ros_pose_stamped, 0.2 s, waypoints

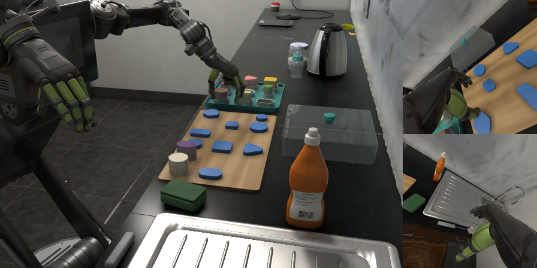R 451 -330 290, 0 0 -100, 100 0 0, 96, tips 15 -12 123, 21 106 124, 4 106 125, -13 107 122, -28 104 102. L 420 353 93, 0 1 -100, -97 -26 0, 60, tips 15 -9 124, 23 -85 125, 6 -85 125, -10 -40 66, -21 -39 59. Base. Camera 1033 -844 602, -46 78 -43, 87 50 -1
right_pose: {position: {x: 0.4511, y: -0.3296, z: 0.2904}, orientation: {x: -0.707, y: -0.707, z: 0.000, w: 0.001}}
right_gripper: {position: 0.0960}
right_thumb: {thumb_x: 0.0150, thumb_y: -0.0120, thumb_z: 0.1231}
right_index: {index_x: 0.0211, index_y: 0.1056, index_z: 0.1242}
right_middle: {middle_x: 0.0040, middle_y: 0.1063, middle_z: 0.1253}
right_ring: {ring_x: -0.0125, ring_y: 0.1067, ring_z: 0.1216}
right_little: {little_x: -0.0281, little_y: 0.1044, little_z: 0.1022}
left_pose: {position: {x: 0.4204, y: 0.3528, z: 0.0931}, orientation: {x: -0.793, y: 0.609, z: 0.001, w: 0.004}}
left_gripper: {position: 0.0604}
left_thumb: {thumb_x: 0.0153, thumb_y: -0.0092, thumb_z: 0.1244}
left_index: {index_x: 0.0234, index_y: -0.0845, index_z: 0.1255}
left_middle: {middle_x: 0.0062, middle_y: -0.0847, middle_z: 0.1252}
left_ring: {ring_x: -0.0097, ring_y: -0.0404, ring_z: 0.0659}
left_little: {little_x: -0.0214, little_y: -0.0390, little_z: 0.0595}
base: {forward: 0.0000, left: 0.0000, turn_left: 0.000}

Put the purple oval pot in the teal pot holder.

right_pose: {position: {x: 0.4513, y: -0.3297, z: 0.2903}, orientation: {x: -0.707, y: -0.707, z: 0.000, w: 0.001}}
right_thumb: {thumb_x: 0.0149, thumb_y: -0.0120, thumb_z: 0.1231}
left_pose: {position: {x: 0.4261, y: 0.2994, z: 0.0926}, orientation: {x: -0.795, y: 0.607, z: 0.003, w: 0.002}}
left_gripper: {position: 0.0607}
left_thumb: {thumb_x: 0.0154, thumb_y: -0.0097, thumb_z: 0.1244}
left_index: {index_x: 0.0234, index_y: -0.0847, index_z: 0.1255}
left_middle: {middle_x: 0.0062, middle_y: -0.0849, middle_z: 0.1252}
left_ring: {ring_x: -0.0097, ring_y: -0.0404, ring_z: 0.0657}
left_little: {little_x: -0.0213, little_y: -0.0391, little_z: 0.0597}
